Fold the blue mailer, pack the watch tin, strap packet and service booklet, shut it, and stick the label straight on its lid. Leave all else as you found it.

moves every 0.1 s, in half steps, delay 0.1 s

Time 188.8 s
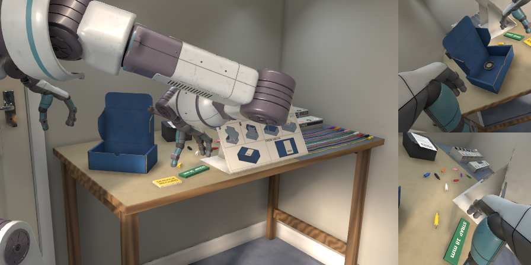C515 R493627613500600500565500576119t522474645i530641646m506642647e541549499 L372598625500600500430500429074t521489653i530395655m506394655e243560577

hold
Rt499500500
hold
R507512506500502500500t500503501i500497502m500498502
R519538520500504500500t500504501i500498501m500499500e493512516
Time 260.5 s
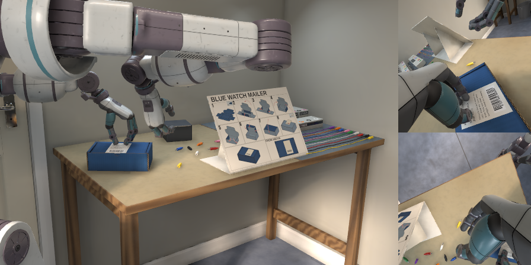C515 R475591612537543582489590458032t521532653i530584655m506584654e543520520 L426618643500600500400500491019t521462653i530423654m506423654e292560611

hold
hold
hold
R502500504 Lt501497500m500499501
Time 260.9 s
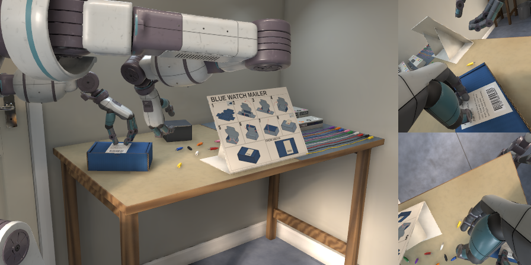C515 R475591612537543582489590458032t521532653i530584655m506584654e543520520 L426618643500600500400500491019t521462653i530423654m506423654e291561611

R502502504 Lt501498500
Lt501496499i500502499m500501500
R501502502 Lt501495499i500503499
Lt500496499
Lt500496499
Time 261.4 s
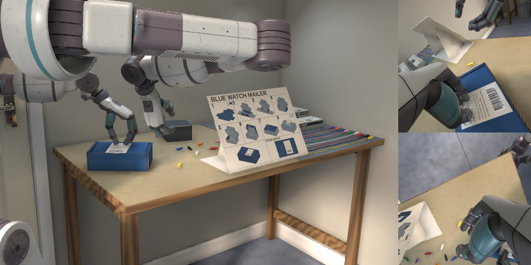C515 R475591612537543582489590459032t521532653i530584655m506584654e543520520 L426618643500600500400500491016t522461653i530425654m506424654e291561611

L500504500
L502490499
L501482491t500499500
L500484478t500503501i500497501m500499500
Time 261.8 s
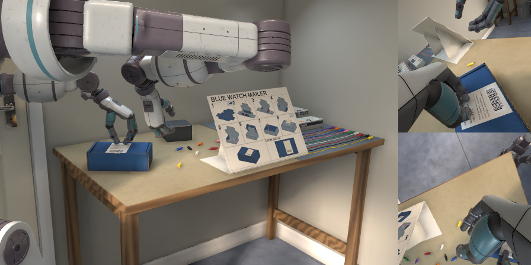C515 R475591613537543582489590459032t521532653i530584655m506584654e543520520 L426616642500600500400500491013t522458652i530426653m506424654e291560611

L498504475
L499524483t500503501
L500526496
L500516500
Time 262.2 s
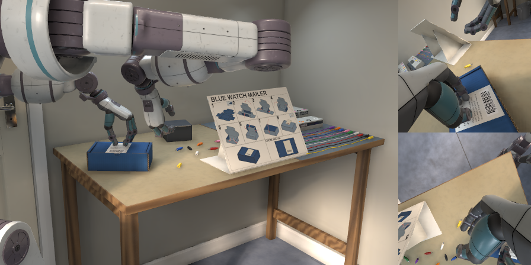C515 R475591612537542582489590459032t521532653i530584655m506584654e543520520 L426618638500600500400500491017t522461653i530423654m506423654e290562610

L500504500
L500490500
L501482491
L499484477
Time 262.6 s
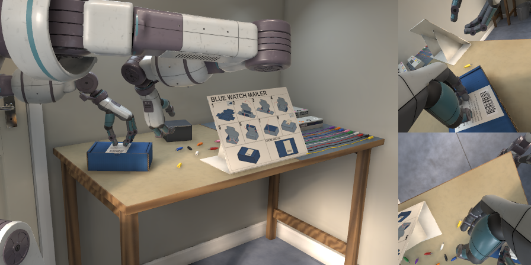C515 R475591613537543582489590458032t521532653i530584655m506584654e543520520 L426616637500600500400500491018t521461653i530423654m506423654e290561610

L499504472
L499524483
L500526496
L500516500
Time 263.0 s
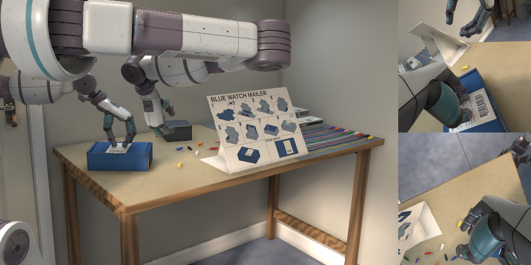C515 R475591612537542582489590459032t521532653i530584655m506584654e543520520 L426618634500600500400500491018t522461653i530423654m506423654e289563609

L500502500
L501490497e498490505
L500482489
L498484475
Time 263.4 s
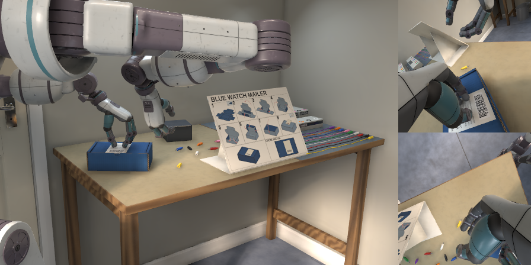C515 R475591613537543582489590458032t521532653i530584655m506584654e543520520 L426616633500600500400500491018t521461653i530423654m506423654e289561610

L497504471
L499524483
L500528496
hold
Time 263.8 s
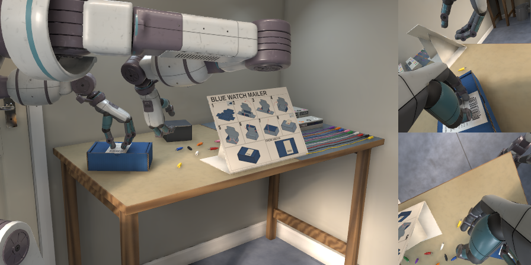C515 R475591612537542582489590459032t521532653i530584655m506584654e543520520 L426618629500600500400500491018t522461653i530423654m506423654e288563608

L500502500
L502488499
L503482490
L500484474
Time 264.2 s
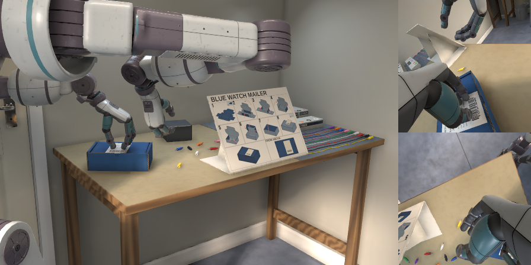C515 R475591613537543582489590458032t521532653i530584655m506584654e543520520 L426616628500600500400500491018t521461653i530423654m506423654e288562609

L498504468
L499524481
L500526496
L501514502
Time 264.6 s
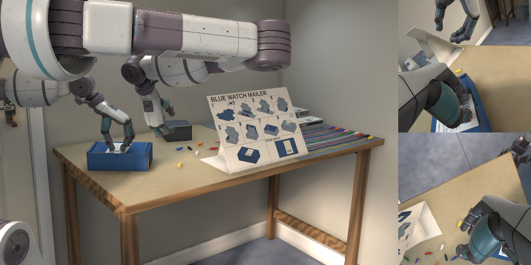C515 R475591612537542582489590459032t521532653i530584655m506584654e543520520 L426619624500600500400500491018t522462653i530423654m506423654e288564607

L501498502
L500476500
L501466502
L500476500
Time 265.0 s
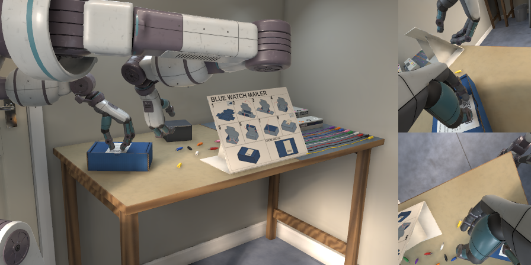C515 R475591613537543582489590458032t521532653i530584655m506584654e543520520 L426615624500600500400500491018t522461653i530423654m506423654e287563608

hold
hold
hold
Rt500496500i500504500m500504500 L478468515t500504500i500496500m500496500e481472506
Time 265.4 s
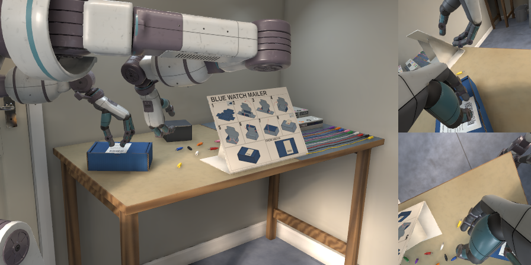C515 R475591612537543582489590458032t521532653i530584655m506584654e543520520 L426614624500600500400500491018t522461653i530423654m506423654e287562608

Rt500493500i500507500m500507500 L456438531t500507500i500493500m500492500
Rt500490500i500510500m500510500 L438436549t500510500i500490500m500490500
Rt500489500i500511500m500511500 L430458555t500511500i500489500m500489500
Rt500489500i500511500m500511500 L426468563t500511500i500489500m500489500
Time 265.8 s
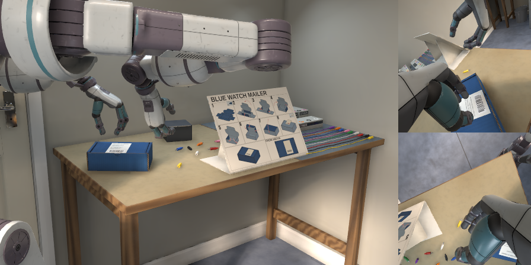C515 R475591612537543582489590458052t521522653i530594655m506595654e543520520 L414603633500600500400500491038t522471653i530413654m506413654e277554608

Rt500491500i500509500m500509500 L428470566t500511500i500489500m500489500
L425472565t500512500i500489500m500489500
L431474559t500510500i500491500m500491500e459468489
L457484537t500506500i500495500
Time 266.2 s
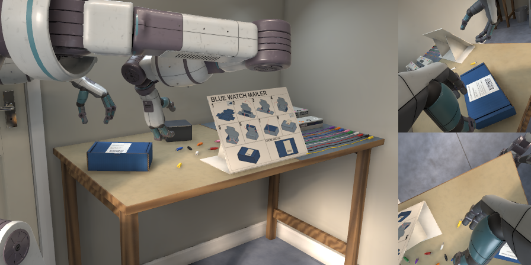C515 R475591612537543582489590458069t521514653i530603655m506603654e543520520 L398596647500600500400500491066t521485653i530399654m506399654e267547605

hold
hold
hold
L500500500
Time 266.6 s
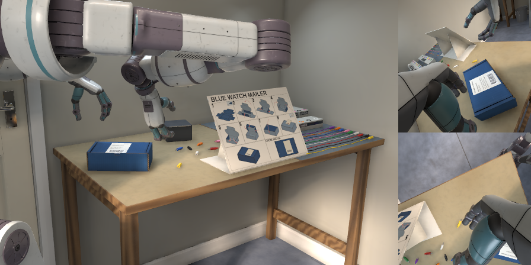C515 R475591612537543582489590458069t521513653i530603655m506603654e543520520 L396595648500600500400500491070t521487653i530397654m506397654e266546605

hold
hold
hold
hold
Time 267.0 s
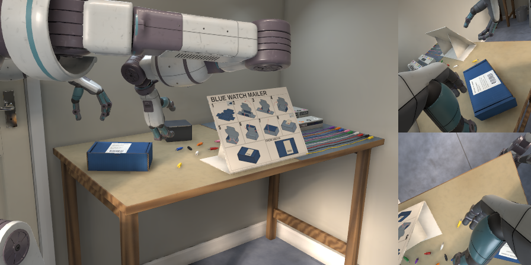C515 R475591612537543582489590458069t521513653i530603655m506603654e543520520 L396595648500600500400500491070t521487653i530397654m506397654e266546605

hold
hold
hold
hold
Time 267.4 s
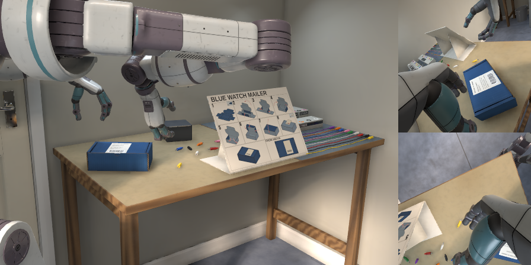C515 R475591612537543582489590458069t521513653i530603655m506603654e543520520 L396595648500600500400500491070t521487653i530397654m506397654e266546605

hold
hold
hold
hold
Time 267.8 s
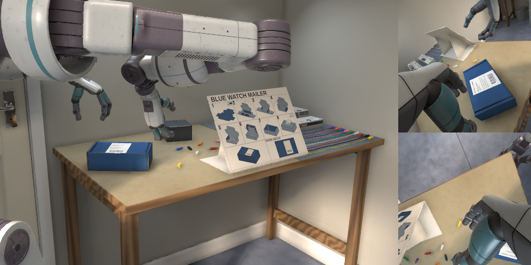C515 R475591612537543582489590458069t521513653i530603655m506603654e543520520 L396595648500600500400500491070t521487653i530397654m506397654e266546605

done
